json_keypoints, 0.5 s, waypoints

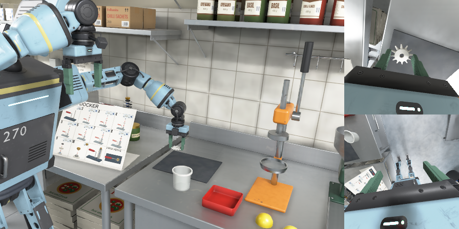R 428 -52 491, 0 0 -100, 0 -100 0, 110. L 443 618 54, 0 0 -100, 100 8 0, 55. Base. Camera 1030 -730 684, -40 87 -29, 90 43 5
{"right": {"points": [428.3, -52.2, 610.5, 428.5, 13.0, 490.7, 428.4, -117.0, 490.4]}, "left": {"points": [442.8, 617.2, 174.4, 480.1, 620.7, 54.3, 404.9, 614.7, 54.5]}, "base": [0.0, 0.0, 0.000]}

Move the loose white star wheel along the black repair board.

{"right": {"points": [428.5, -52.3, 610.2, 428.6, 13.0, 490.4, 428.5, -117.0, 490.0]}, "left": {"points": [457.5, 609.4, 140.4, 489.9, 612.7, 20.4, 424.7, 607.5, 20.4]}}
